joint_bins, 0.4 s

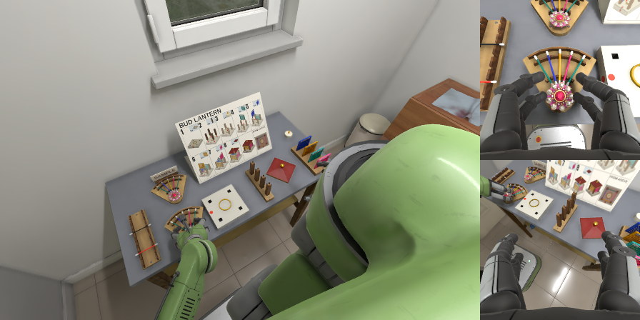R joints 88 -41 91 53 153 164 97, 253 -457 211, 63 35 -70, 48 -88 -1, 126, tips 18 -74 147, 18 74 147, -18 74 147, -18 -74 147. L joints -52 -31 44 78 127 76 -58, 426 -46 41, 65 -5 -76, -9 -100 0, 47, tips 18 32 147, 18 -31 147, -18 -30 146, -18 30 146. Torso joints 754. Base. Camera 93 -43 814, 51 -34 -79, -56 -83 0

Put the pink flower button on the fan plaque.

128 128 128 128 128 128 128 255 128 128 128 128 128 128 128 128 128 128 128 128 129 129 127 127 128 127 129 100 128 130 128 128 126 128 128 121 130 128 134 129 128 128 128 128
